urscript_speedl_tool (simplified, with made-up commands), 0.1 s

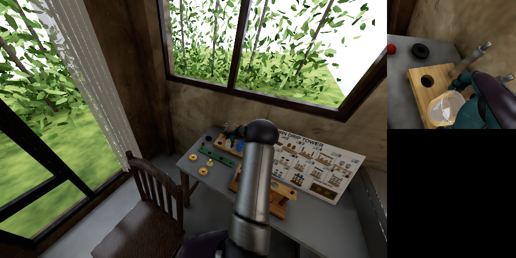R 274 685 705, 0 100 0, -11 0 99, 68, tips 15 5 124, 24 88 126, 6 88 126, -10 40 66, -22 39 60. Base. Camera 1529, 0 62 79, 100 0 0

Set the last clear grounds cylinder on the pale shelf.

speedl(in_tool([0.000, 0.000, 0.000, 0.00, 0.00, 0.00]), a=5)
rq_move(108)
set_thumb([0.000, 0.126, 0.001])
set_index([0.000, -0.108, 0.000])
set_middle([0.000, -0.119, 0.000])
set_ring([0.000, 0.000, 0.000])
set_little([0.000, 0.000, 0.000])
set_base([0.000, 0.000, 0.00])
